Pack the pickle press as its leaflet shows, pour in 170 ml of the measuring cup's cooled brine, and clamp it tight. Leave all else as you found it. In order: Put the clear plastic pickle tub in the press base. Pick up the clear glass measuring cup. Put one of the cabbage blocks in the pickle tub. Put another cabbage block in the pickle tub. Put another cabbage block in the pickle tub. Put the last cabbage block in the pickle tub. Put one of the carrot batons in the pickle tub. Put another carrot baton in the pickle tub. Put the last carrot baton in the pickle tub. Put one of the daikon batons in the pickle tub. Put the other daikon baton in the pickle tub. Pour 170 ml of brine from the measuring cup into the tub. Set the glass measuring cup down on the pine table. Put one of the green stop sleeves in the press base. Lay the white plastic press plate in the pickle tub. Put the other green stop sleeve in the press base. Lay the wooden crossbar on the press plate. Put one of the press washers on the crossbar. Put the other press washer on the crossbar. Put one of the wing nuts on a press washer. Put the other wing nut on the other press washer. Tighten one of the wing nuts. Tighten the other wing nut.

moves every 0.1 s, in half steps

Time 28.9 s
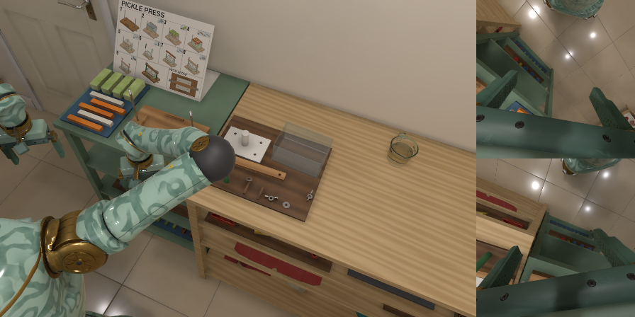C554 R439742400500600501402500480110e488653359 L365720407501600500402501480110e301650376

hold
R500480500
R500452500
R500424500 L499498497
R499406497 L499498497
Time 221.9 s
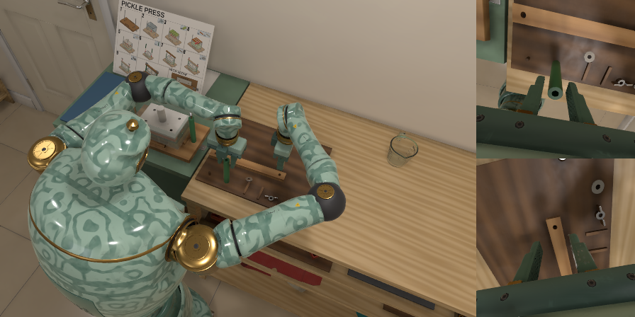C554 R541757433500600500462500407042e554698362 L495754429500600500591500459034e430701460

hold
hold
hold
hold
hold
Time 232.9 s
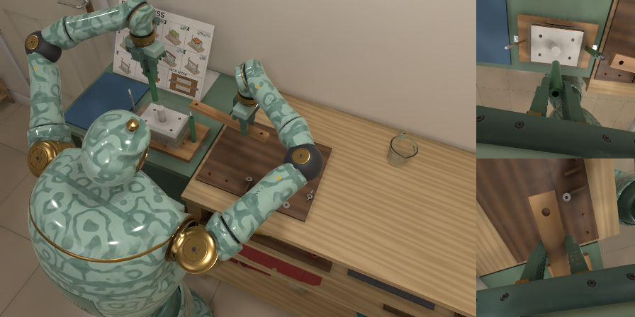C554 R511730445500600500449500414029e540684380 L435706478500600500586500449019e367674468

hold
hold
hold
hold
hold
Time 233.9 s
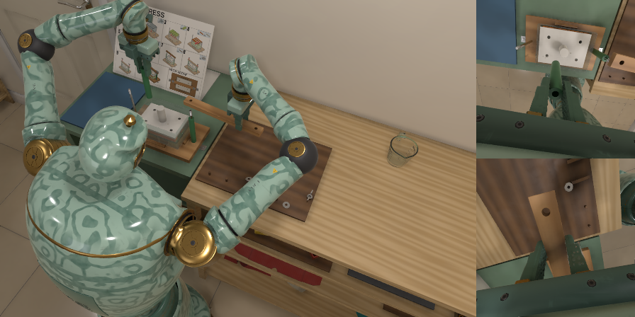C554 R507730450499600500451500413029e537684386 L430705480499600500587501451019e361674470

B512537537
B510532532
B506518518
L506494489
hold
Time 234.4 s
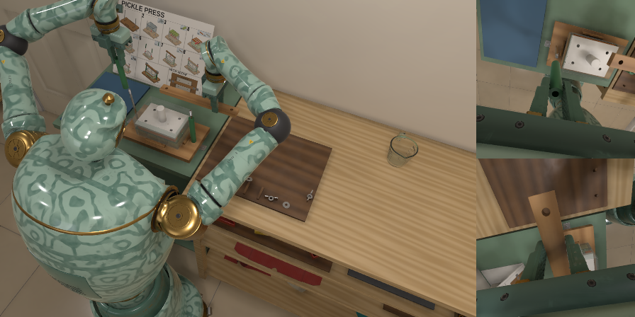C554 R488730468500600500459500409029e524684407 L409705491500600500591500459019e342674475

hold
hold
hold
hold
hold
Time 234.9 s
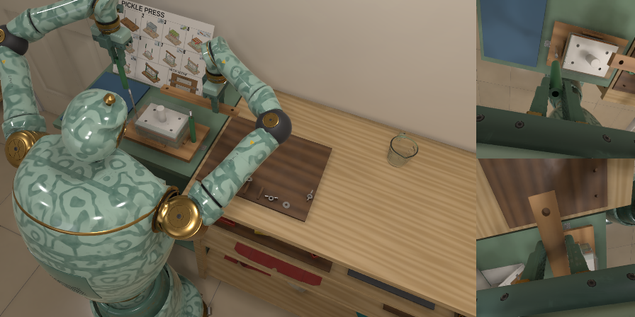C554 R488730468500600500459500409029e524684407 L409706492500600500591500459019e342674475

hold
hold
hold
hold
hold
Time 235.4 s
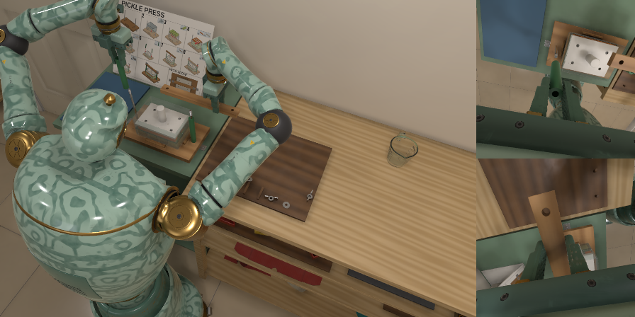C554 R488730468500600500459500409029e524684407 L408706492500600500591500459019e342674475

hold
hold
hold
hold
hold
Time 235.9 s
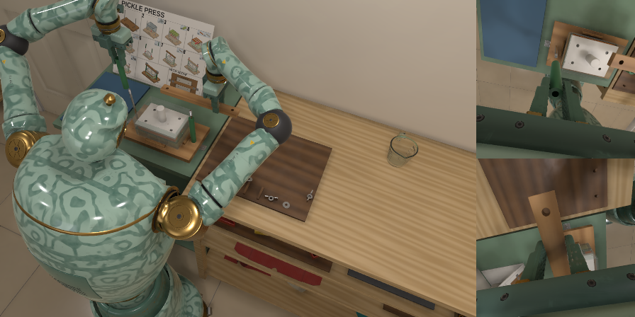C554 R488730468500600500459500409029e524684407 L408706492500600500591500459019e342674475

hold
hold
hold
hold
hold
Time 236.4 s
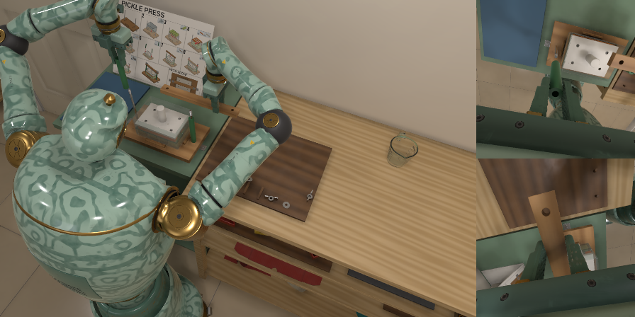C554 R488730468500600500459500409029e524684407 L408706492500600500591500459019e342674475

hold
hold
hold
hold
hold
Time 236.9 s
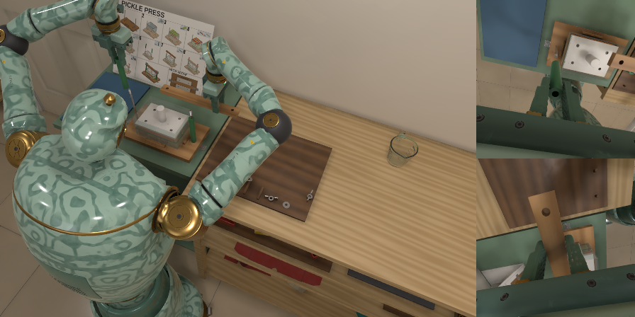C554 R488730468500600500459500409029e524684407 L408706492500600500591500459019e342674475

hold
hold
hold
hold
hold
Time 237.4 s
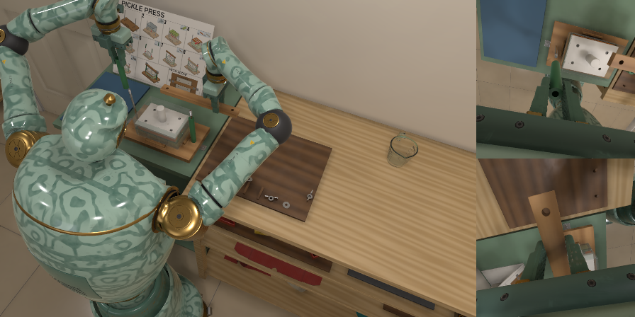C554 R488730468500600500459500409029e524684407 L408706492500600500591500459019e342674475

hold
hold
hold
hold
hold
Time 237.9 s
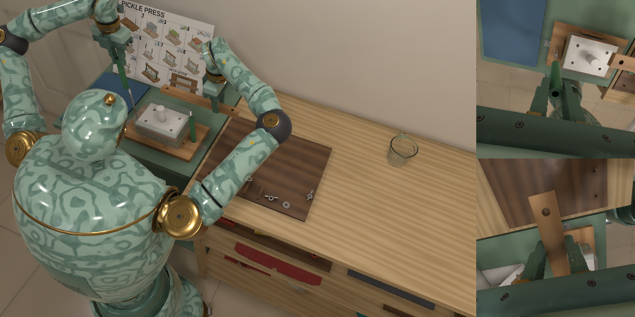C554 R488730468500600500459500409029e524684407 L408706492500600500591500459019e342674475

hold
hold
hold
hold
hold
